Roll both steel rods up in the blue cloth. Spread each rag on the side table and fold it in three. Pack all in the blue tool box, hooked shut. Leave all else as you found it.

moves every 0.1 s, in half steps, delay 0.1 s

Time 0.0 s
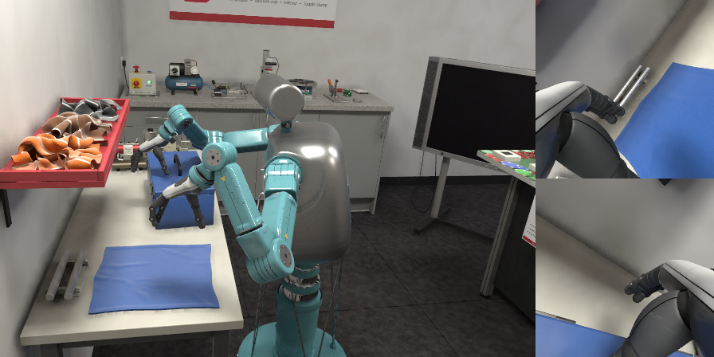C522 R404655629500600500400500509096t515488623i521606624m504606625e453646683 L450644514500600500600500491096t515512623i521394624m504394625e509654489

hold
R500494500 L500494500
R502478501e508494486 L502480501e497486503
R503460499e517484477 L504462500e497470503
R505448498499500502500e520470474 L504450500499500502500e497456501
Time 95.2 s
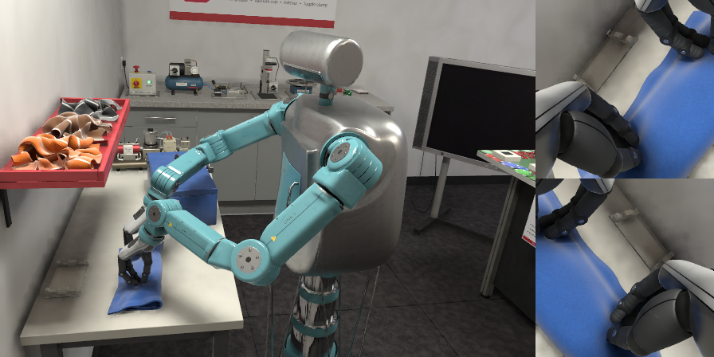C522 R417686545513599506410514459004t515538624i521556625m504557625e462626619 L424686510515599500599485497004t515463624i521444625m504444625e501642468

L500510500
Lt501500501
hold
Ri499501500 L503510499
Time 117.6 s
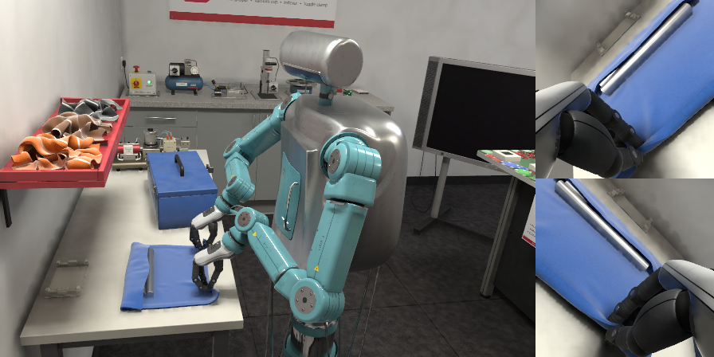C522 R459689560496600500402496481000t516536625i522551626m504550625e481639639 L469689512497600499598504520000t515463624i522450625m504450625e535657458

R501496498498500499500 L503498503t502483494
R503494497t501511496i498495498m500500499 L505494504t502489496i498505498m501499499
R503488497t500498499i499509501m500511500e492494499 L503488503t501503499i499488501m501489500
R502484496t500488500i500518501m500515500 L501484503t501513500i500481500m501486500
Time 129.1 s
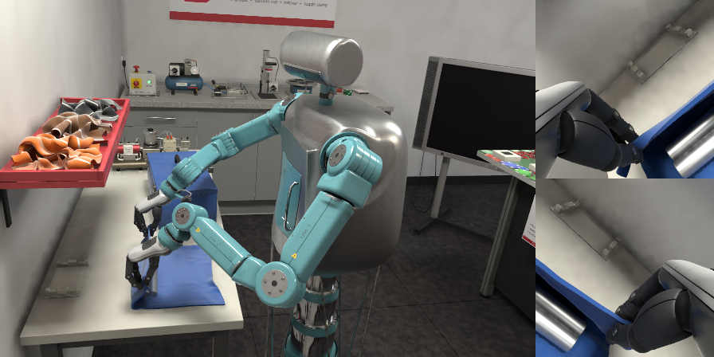C522 R417678560493600498402493481000t515537626i520551626m503550625e470629635 L430678496493600499598507519000t515461625i522447626m504448626e515648457

R496476500502500496500e487482499 L495476498
R496480500500500496500 L496480498501500498500
R497486501 L498486499
R497492501501500498500 L500490500501500498500
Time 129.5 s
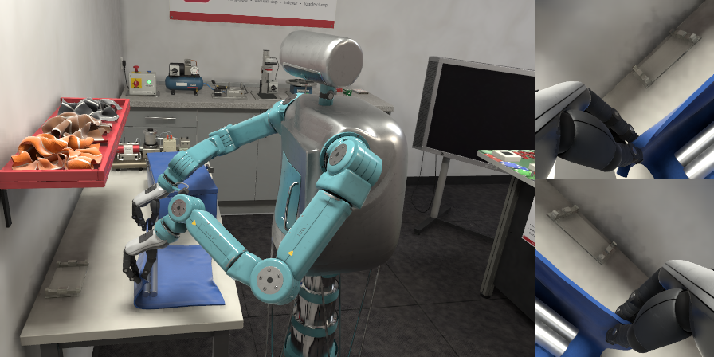C522 R416673560496600499402496480000t515537626i520551626m503550625e468625635 L429673495495600500598505520000t515461625i522447626m504448626e512647457

R500494500
hold
R500500500
hold
hold
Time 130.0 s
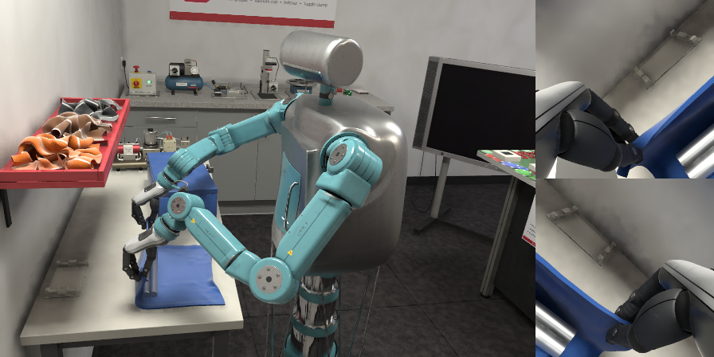C522 R416672560496600499402496480000t515537626i520551626m503550625e467625635 L429672495496600500598504519000t515461625i522447626m504448626e511646457

R504500502499500502500 L504500500
R509500504498500504500 L511498500499500502500
R515502506499500506500 L517498501498500505500
R521506507499500508500 L523498502496500509500
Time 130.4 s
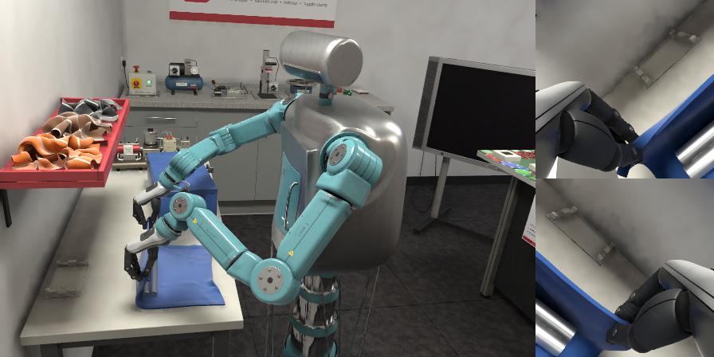C522 R417672561494600498402494480000t515537626i520551626m503550625e468625636 L430672495495600500598505520000t515461625i522447626m504448626e512646457

R525508509498500510500 L528500501496500509500e524508484
R527508508497500512500 L530504502498500510500e527508483
R528512506500500511500 L529510504498500510500
R528514506500500511500 L529516504498500510500
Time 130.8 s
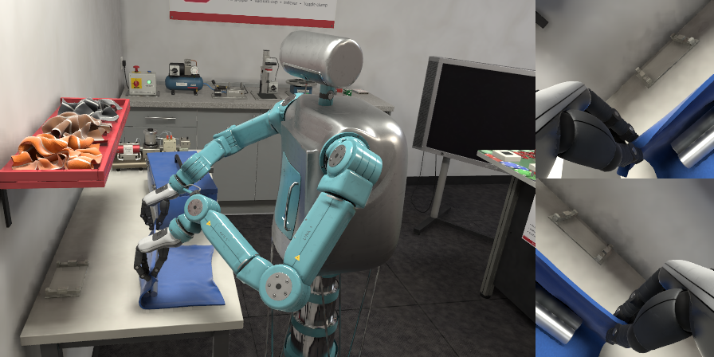C522 R422674562487599497403486480000t515537626i520551626m503550625e471627639 L436672496487599497597513519000t515461625i522447626m504448626e517648454

R525518507498500510500 L526520505498500510500
R524520506498500510500 L526522505498500510500
R520520504498500510500 L524522504498500510500
R520522504499500508500 L523524503499500508500
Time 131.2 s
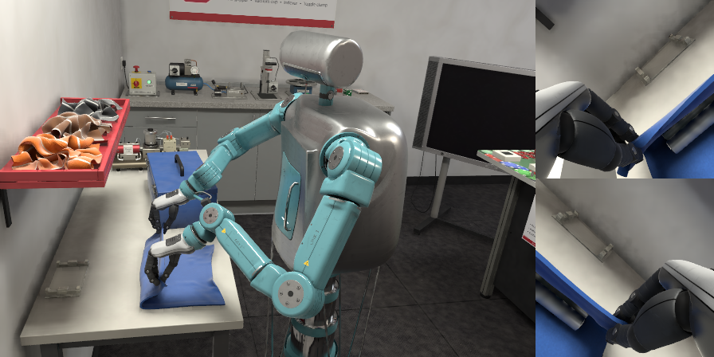C522 R427678563479598496404479481000t515537625i520552626m503550625e475630642 L441676497480598496596521519000t515461625i522447626m504448626e524651453

R518526504499500506500 L520526504499500506500
R515526505499500506500 L518528504498500505500
R512528503499500506500 L513530501498500505500
R510528502e508508501 L509530500498500504500
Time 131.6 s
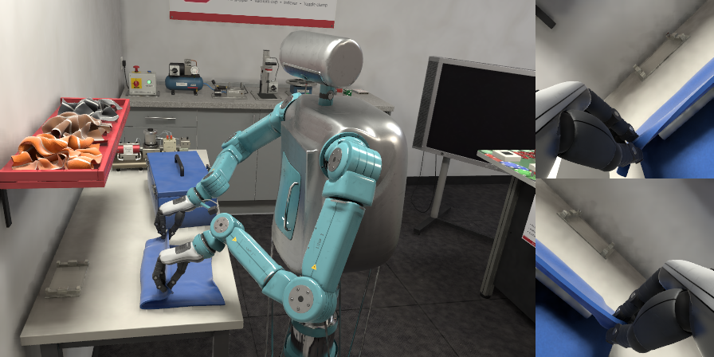C522 R430683564474597495405474481000t515537625i520552626m503550625e479634643 L445682498475597495595525519000t515461625i522447626m504448626e531653453

R504524500499500502500e504504500 L504526500
R499518502e503504499 L502524501
R501516503e504504500 L500518500
R502510501 L500510500
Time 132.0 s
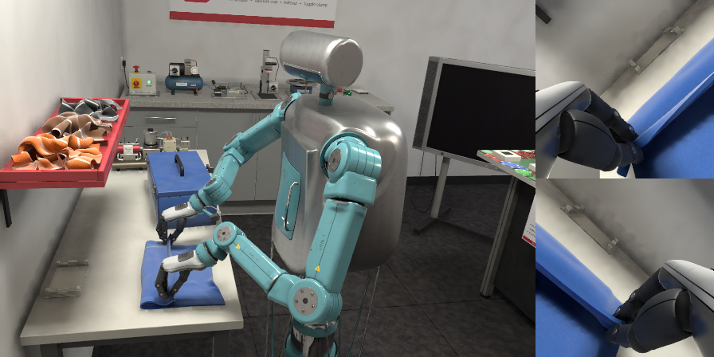C522 R431687564473596495406473481000t515537625i520552626m503550625e480635643 L446687498474596494595527519000t515461625i522447626m504448626e534655453

R500504500 L501504498
hold
hold
L500500500
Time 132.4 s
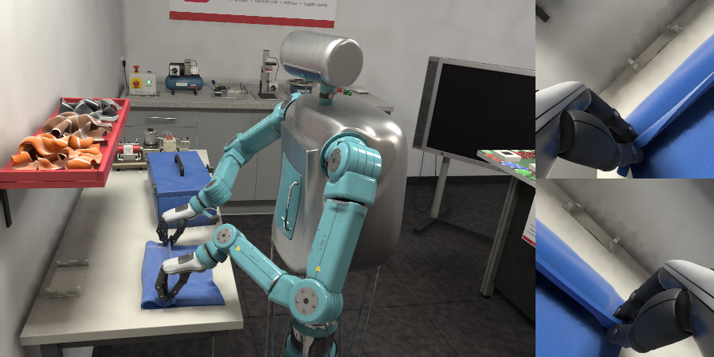C522 R431688564473596495406473481000t515537625i520552626m503550625e481636643 L446688498474596494595527519000t515461625i522447626m504448626e534655453

hold
hold
hold
hold
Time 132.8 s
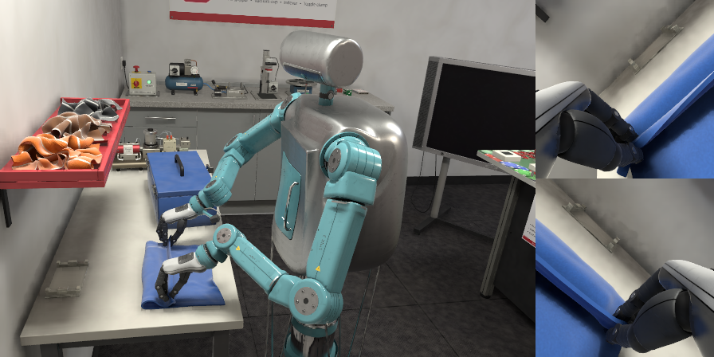C522 R431688564473596495406473481000t515537625i520552626m503550625e481636643 L446688498474596494595527519000t515461625i522447626m504448626e534655453

hold
hold
hold
hold
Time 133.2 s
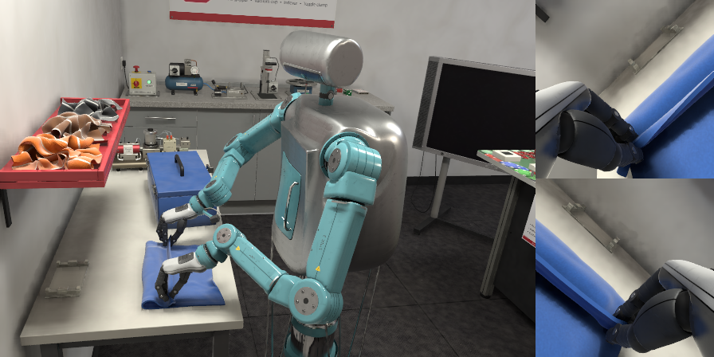C522 R431688564473596495406473481000t515537625i520552626m503550625e481636643 L446688498474596494595527519000t515461625i522447626m504448626e534655453

hold
hold
hold
hold
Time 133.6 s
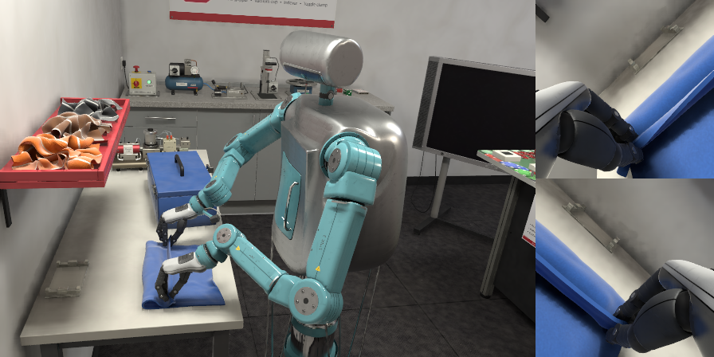C522 R431688564473596495406473481000t515537625i520552626m503550625e481636643 L446688498474596494595527519000t515461625i522447626m504448626e534655453

hold
hold
hold
hold
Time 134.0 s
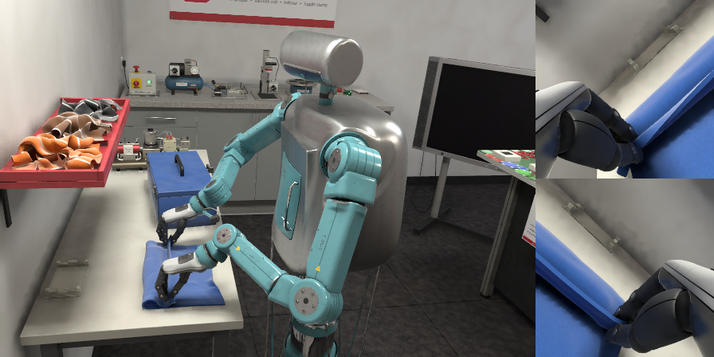C522 R431688564473596495406473481000t515537625i520552626m503550625e481636643 L446688498474596494595527519000t515461625i522447626m504448626e534655453

hold
hold
R504500502t502518494i500488496m501497498 L504500500t501484494i499511496m500504498
R505500502t501504497i501502499m501508500 L506500501502500501500t500498497i499497499m500493499
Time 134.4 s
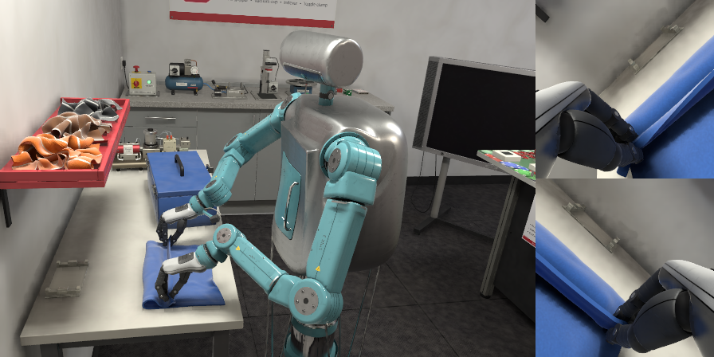C522 R431688564473596495406473481000t515537625i521552626m503550625e481636643 L446688498474596494595527519000t515461625i522447626m504448626e534655453

R510498502501500498500t500488499i500517500m501515500 L511498500t500514499i499485500m500481500
R513494501502500496500t499482499i499520500m500519500 L513496501501500498500t499520500i499482500m500484500
R513490501500500496500t499481500i499518499m500514500 L512492503502500496500t500521500i499480499m500483500
R511488500500500496500t500489500i500511499m500511500 L511490505502500496500t500511500i500490499m500492500
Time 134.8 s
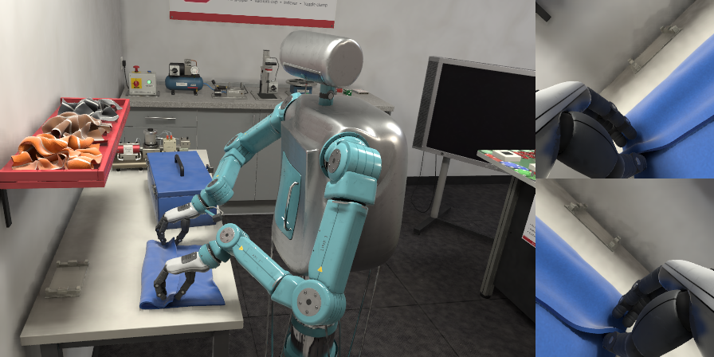C522 R434688564475597495405474481026t515526624i521568626m504566625e481636643 L448688498475597495595526519027t515474625i521432626m504432626e535655453

R512486499500500496500t500496500 L511486505500500496500
R510484498502500496500i500502500 L509484504500500496500m500499500
R507486499502500496500 L505484504502500496500
R504486500502500496500 L503486503502500496500t500499500
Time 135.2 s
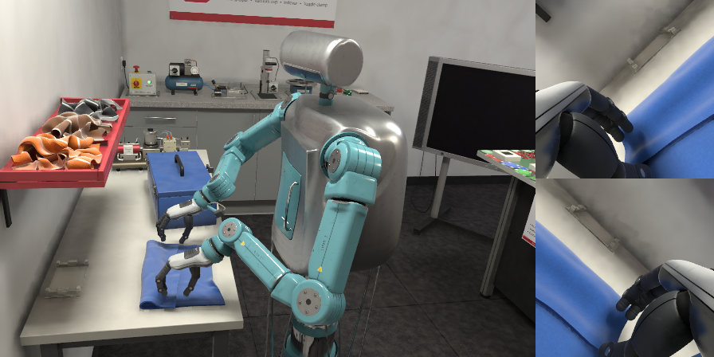C522 R436684564477597496405477481041t515519624i521575625m504574625e481635644 L450685499477597496595523519041t515481624i521425625m504426626e535655453

R504490500 L501488503e489496495
R503492499501500498500 L502492501
hold
L500498500
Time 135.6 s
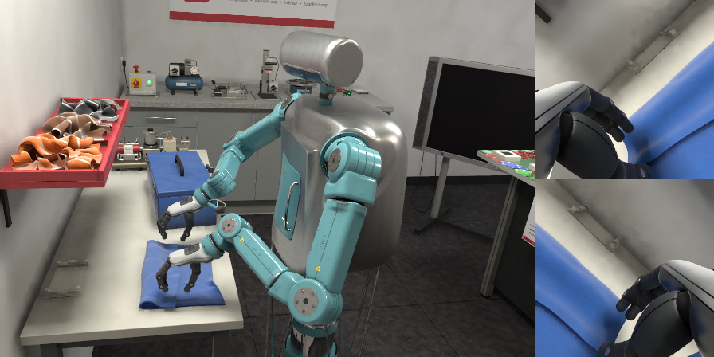C522 R436682564479598496404479481041t515519624i521574625m504574625e480634644 L451683500479598496596522519040t515481624i521425625m504426626e534654452

hold
hold
R510498498499500497500t500504500i500498500m500497500 L507498505501500498500t500497500i500503500m500503500
R519496495500500496500t500506500i500496500m500495500 L516496509501500494500t500495500i500505500m500506500
R531496494501500492500i500496500 L526494516501500492500t500495500
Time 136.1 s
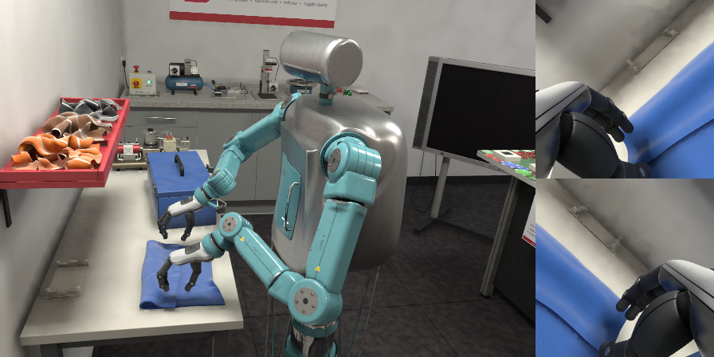C522 R438682564480598496404480481038t515520624i521573625m504573625e480634644 L452682500480598496596521519037t515479624i521427625m504427626e534654452

R541496492502500490500t500504500i500496500m500496500 L532496521502500490500t500496500i500505500
R550496491503500488500i500499500m500499500e498504490 L537496525501500487500t500496499m500502499
R552498490503500488500t501507498i500496499m500498499e497506488 L540498529502500486500t500499500i500502500m500501500
R552502490501500487500t500501500i500499500m500499500 L540502529502500486500t500497499i500502499m500502499
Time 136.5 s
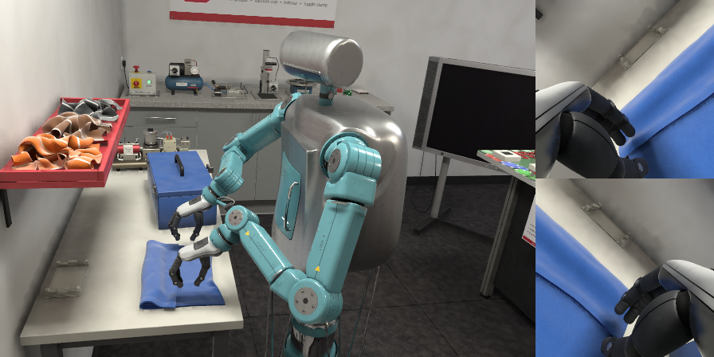C522 R447681562487599497403487481029t515525624i521569625m504569625e480635642 L459681505487599497597513519027t516474624i521432625m504432625e534655455

R552508490502500486500t500505499i500496500m500498500 L536508527501500487500t500501500i501500500m500499500
R544512493503500488500t499497501i500500501m500500501 L531512524502500490500i500499500m500499500
R536514494501500492500 L524516519502500490500i500499501
R524514495501500494500 L516514514
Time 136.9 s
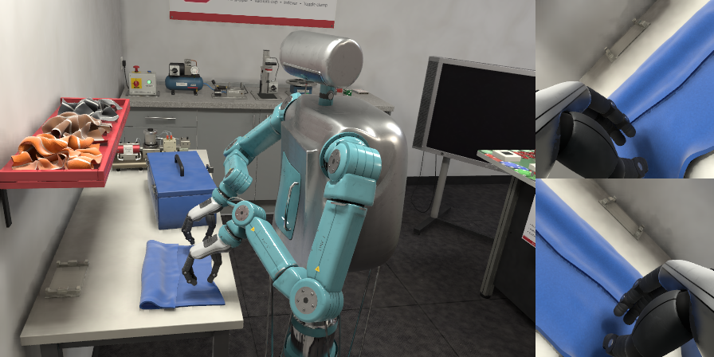C522 R457683561496600499402496481024t515528624i521567625m504567625e481638640 L467683510496600499598504520027t516474624i521432625m504432625e535658459

R514510498502500496500t500499500 L509510508500500496500
R507506499 L505506504501500498500
hold
hold
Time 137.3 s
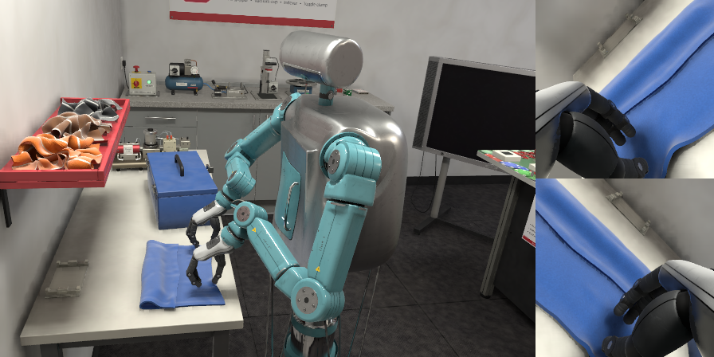C522 R460685560498600500402498481027t515526624i521568626m504568626e482640639 L469685512499600500598502520027t515474624i521432626m504432625e536658461

hold
R499508502 L502506501
R501516503 L506514501
R502520501 L506520501
R503518499 L506520501
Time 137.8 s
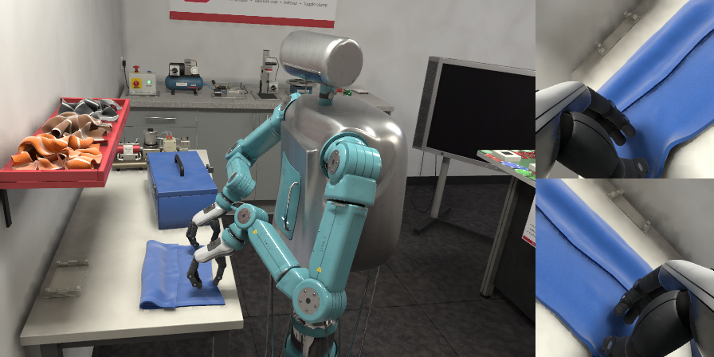C522 R460687560498600500402498481027t515526624i521568626m504568626e483640639 L469687512498600500598502520027t515474624i521432626m504432625e537659460

R500518500 L506518501
R500518500 L506516501
L504512502
R502504501501500498500
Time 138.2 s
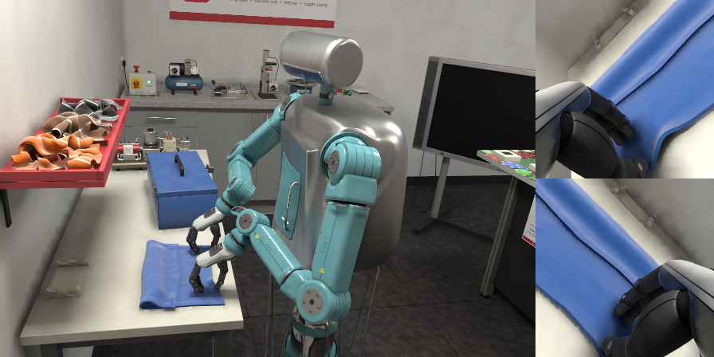C522 R461691560498600500402498481027t515526624i521568626m504568626e484641639 L471691512498600500598502520027t515474624i521432626m504432625e539659460

hold
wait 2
R500502500 L500502500
R500504500
R500506500 L500504500
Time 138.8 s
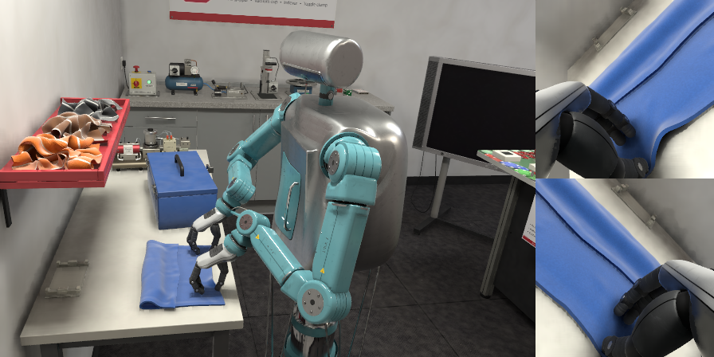C522 R461691560499600500402499481026t515526624i521568626m504568626e484641639 L471691512498600500598502520027t515474624i521432626m504432625e540659460

R500506500 L500506500
hold
hold
Rt500502501i500497500m500497500 Lt500499500i500504499m500502500
R497506501t500504500i500494500m500495500 L498504499t500496500i500506499m500505500
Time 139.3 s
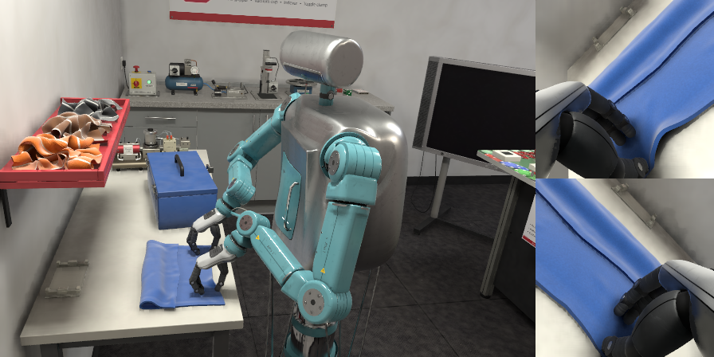C522 R461691560498600500402498481026t515526624i521567626m504567625e484642639 L471691512498600500598502520027t515474624i521432626m504432625e540659460

R496506500t500505500m500495500 L496504498i500506500
R494506499t500506500i500494500m500495500 L494504499m500504500
R494506499t500505500i500494500m500495500 L494506499t500497500i500505500m500505500
R494506499t500505500i500494500m500495500 L494506499t500497501i500506500
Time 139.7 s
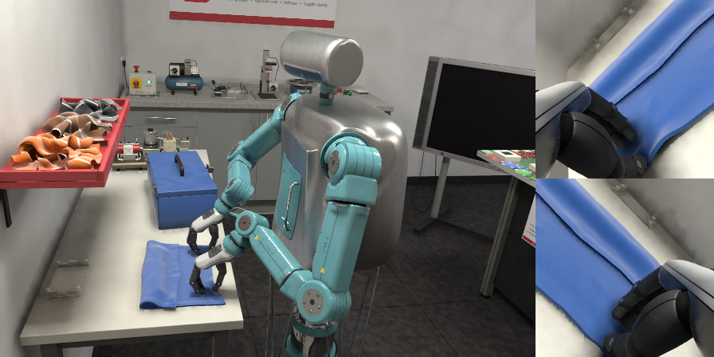C522 R460691560499600500402499481016t515530625i521561626m504562625e484641639 L470691512498600500598502520018t515471624i521438626m504437625e539659460

R494506499t500506500i500493500m500495500 L495504498i500505500m500504500
R494506499t500506500i500493500m500495500 L495506498t500496500i500506500m500504500
R496504500t501506500i500493499m500495500 L495506498t500494500i500506500m500504501
Rt501507499i500492498m500495499 Lt500493499i500507499m500504500
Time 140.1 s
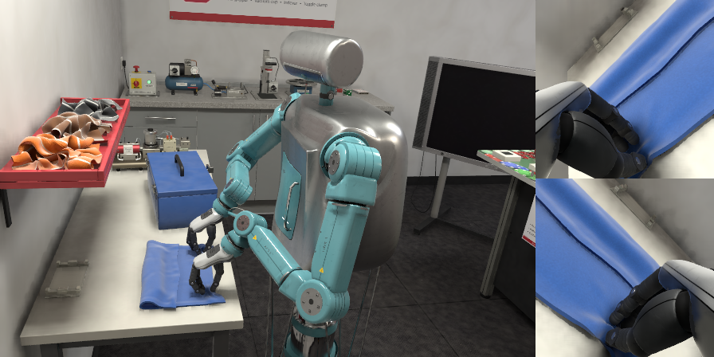C522 R458691560499600500402498481005t515535625i521554626m504556626e484641639 L468691512498600500598502520011t515469625i521444626m504442625e539659460

Rt500507499i500493498m500494499 L498504499t500494500i500507499m500505500
R500506500t500503499 Lt500494500i500507499m500505500
Ri499498499m500495500 Lt500494500m500505500
Rm500494499 L500506500t500496499m500506499
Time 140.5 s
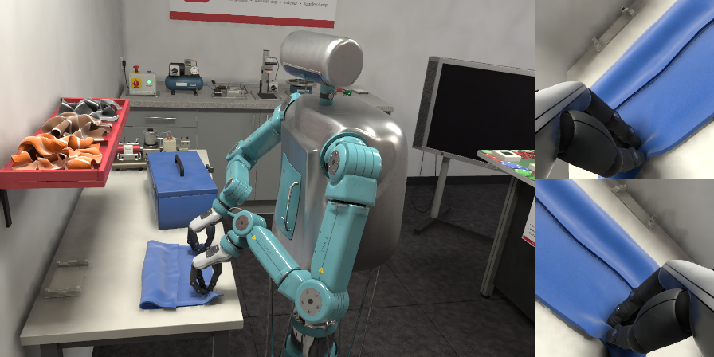C522 R458691560499600500402499481001t515536625i522551626m504552626e484641639 L468691512498600500598502520002t515465625i522448626m504447626e538659460

Rt501509498i499495499m500498499 Lt500496499i499502500m500504500
Rt502516495i499490496m500497497 Lt501488497i499507498m500503499
Rt503522492i499486494m500495496 Lt502481494i498511496m500504497
Rt503522491i498485494 Lt502476491i498514494m500506496
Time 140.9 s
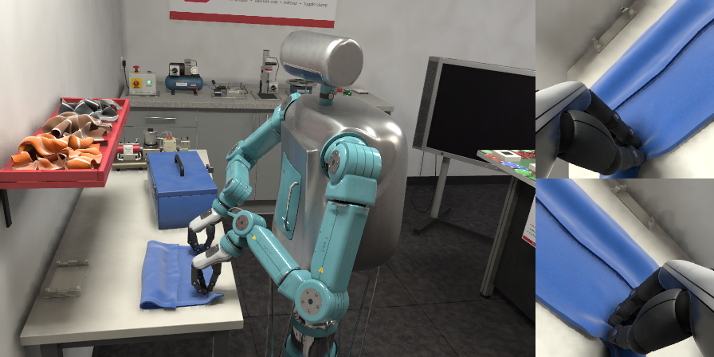C522 R458691560499600500402498480000t514537625i521551626m504551625e483641638 L468691512498600500598502520000t515463625i521450626m504450626e538659460

R499504502 L500504500
R499498502t503520493 L498498499i499515494
R499490502 L496490498
R497482501 L496482498
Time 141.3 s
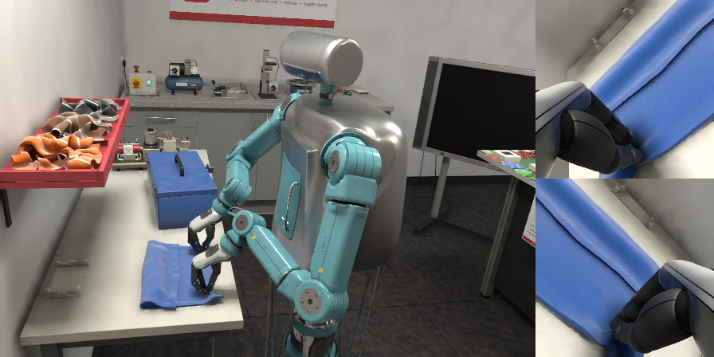C522 R458691560499600500402499480000t512544623i517549625m504548624e483641639 L468691512499600500598501520000t513461625i518450625m503450625e538659460

R494476499499500502500 L495476498
R492472499 L492474499
R492472499499500502500 L489472500499500502500
R490472498499500502500m501496498 L487472499
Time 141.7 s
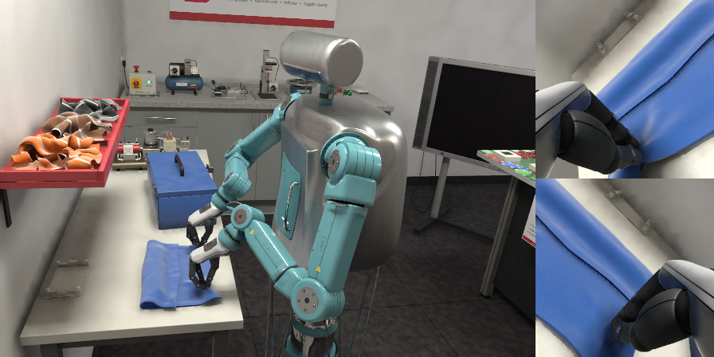C522 R457686560498600499402498481000t512543623i517550625m504549624e482640639 L467686511498600500598502520000t513462625i518450625m503450625e536659461

R487472499i503488495 L488472497499500502500
R486472498499500502500 L486472496499500502500
R486474496499500502500 L486472496498500504500
R485474495 L486472498
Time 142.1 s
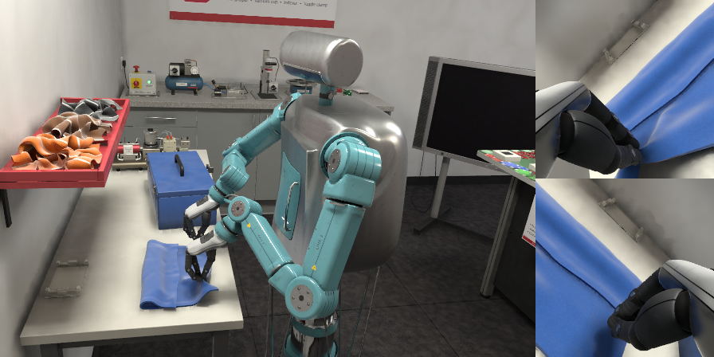C522 R454680559497600499402496481000t514545623i522549625m504549624e480638638 L464680511497600499598504520000t513462625i518450625m503450625e533658462

R485474495499500502500 L486474498
R484474497e485486495 L484476497499500502500
R484476497501500503500e483486495 L482476496
R482476496 L482476496
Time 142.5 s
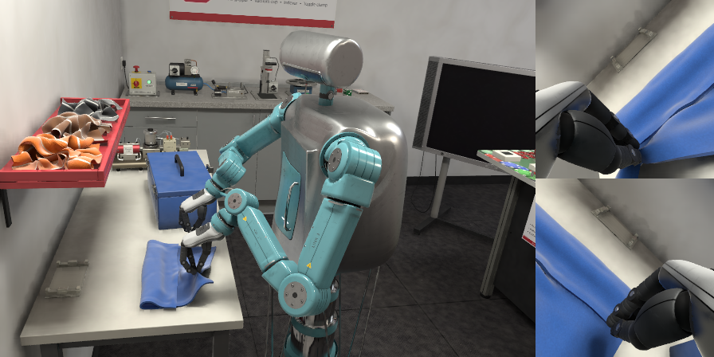C522 R451674558495600499402495481000t514545623i523549625m504549624e478637637 L461674510495600498598505519000t513462625i518450625m503450625e529657462

R482476496499500502500 L483476495
R480476496 L482476496
R482476496 L480476496501500503500e477490498
R480476496 L480476496e477490497
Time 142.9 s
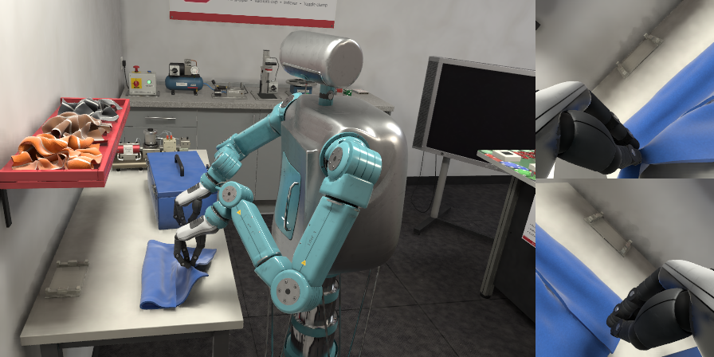C522 R447669558494600498402494481000t514545623i523549625m504549624e475634636 L457669509495600498598506520000t513461625i518450625m503450625e524656463

R480476496499500502500 L482476496
R482476496 L482476496
R482476496 L482476496
R482476496 L482476496
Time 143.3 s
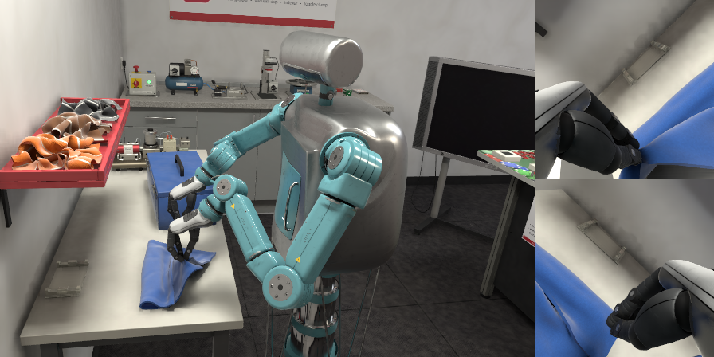C522 R443664557493600498402493481000t514545623i523549625m504549624e472632635 L453664508494600499598506519000t513461625i518450625m503450625e520654463

R482478496 L482478496
R486482498 L486482498
R490486498 L490486498
R494490499 L492490499
